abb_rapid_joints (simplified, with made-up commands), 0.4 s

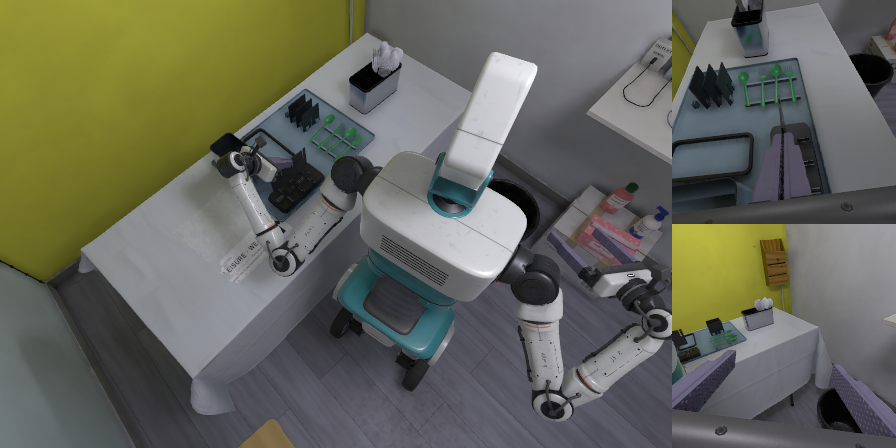R joints -33 34 85 141 -46 89 -17, 244 -288 1106, 59 74 -32, 71 -66 -23, 128. L joints -46 9 100 119 -81 101 -56, 103 534 920, 72 -8 -69, -11 -99 -1, 2. Torso joints 334. Base. Camera -442 -71 1990, 37 28 -88, 58 -81 -1
T_ROB_R: MoveAbsJ [-33.1,33.9,85.4,140.6,-45.6,89.3,-17.0], v10, fine, tool0;
T_ROB_R: g_MoveTo 128.0;
T_ROB_L: MoveAbsJ [-45.7,8.9,99.8,118.9,-81.1,100.9,-55.8], v10, fine, tool0;
T_ROB_L: g_MoveTo 2.0;
Set_torso [333.6];
Set_base [0.0,0.0,0.0];

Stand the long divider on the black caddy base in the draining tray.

T_ROB_R: MoveAbsJ [-33.0,33.9,85.4,140.5,-45.6,89.2,-17.0], v10, fine, tool0;
T_ROB_L: MoveAbsJ [-46.4,4.8,96.1,118.0,-82.7,98.0,-61.1], v100, fine, tool0;
T_ROB_L: g_MoveTo 3.0;
Set_base [-0.2,0.0,0.0];
